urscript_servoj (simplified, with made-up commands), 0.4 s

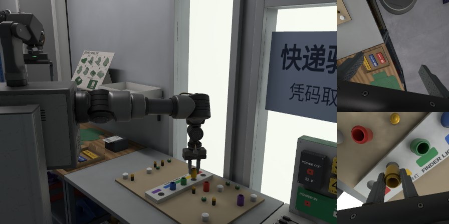R joints 49 86 -74 81 -65 1 85, 325 -689 79, 0 0 -100, 0 100 0, 29. L joints 159 -5 -137 93 -28 66 -164, 456 28 540, 0 0 -100, 0 100 0, 110. Torso joints 808. Base. Camera -973 -303 737, 95 -19 -25, -19 -98 0
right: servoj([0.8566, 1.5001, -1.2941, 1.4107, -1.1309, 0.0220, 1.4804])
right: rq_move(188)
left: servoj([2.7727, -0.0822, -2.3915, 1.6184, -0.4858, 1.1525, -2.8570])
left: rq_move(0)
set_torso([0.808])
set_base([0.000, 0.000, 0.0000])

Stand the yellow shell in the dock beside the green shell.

right: servoj([0.8321, 1.4811, -1.3064, 1.3865, -1.0939, 0.0244, 1.4742])
right: rq_move(199)
set_base([0.000, 0.000, 0.0004])
